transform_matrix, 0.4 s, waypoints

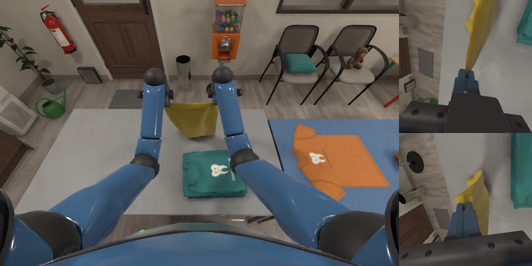R 682 -82 1156, 36 1 -93, -93 -2 -36, 4. L 672 162 1156, 36 1 -93, -93 -1 -36, 4. Base. Head 0 56. Camera 102 0 1740, 56 0 -83, 0 -100 0
right matrix: 0.018 -0.934 0.357 0.682 -1.000 -0.017 0.007 -0.082 -0.001 -0.357 -0.934 1.156; gripper: 0.004
left matrix: 0.013 -0.933 0.359 0.672 -1.000 -0.012 0.006 0.162 -0.001 -0.359 -0.933 1.156; gripper: 0.004
base: 0.000 0.000 0.000
head: 0.000 0.977

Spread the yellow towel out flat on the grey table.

right matrix: 0.019 -0.871 0.492 0.689 -1.000 -0.018 0.007 -0.081 0.002 -0.492 -0.871 1.196; gripper: 0.000
left matrix: 0.022 -0.873 0.487 0.680 -1.000 -0.020 0.009 0.164 0.001 -0.487 -0.873 1.197; gripper: 0.001
head: -0.002 0.978
